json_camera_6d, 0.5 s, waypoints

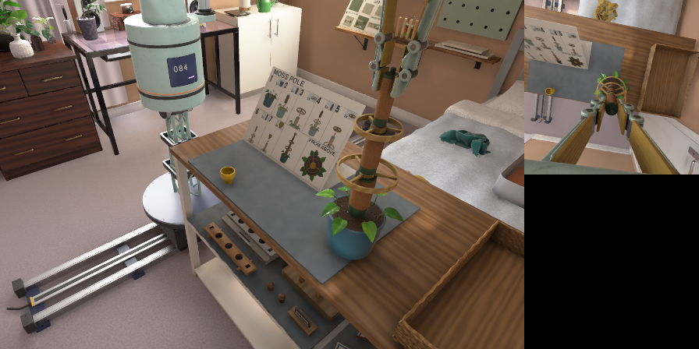R 245 -180 640, -2 80 60, 66 46 -59, 28. Camera 698, 2 -80 -60
{"arm": {"position": [0.245, -0.180, 0.640], "rotation": [0.749, -0.384, 0.540, 0.663, 0.457, -0.594], "gripper": 0.028}}

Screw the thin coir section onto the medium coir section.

{"arm": {"position": [0.245, -0.179, 0.640], "rotation": [0.996, 0.066, -0.054, -0.083, 0.595, -0.800], "gripper": 0.018}}
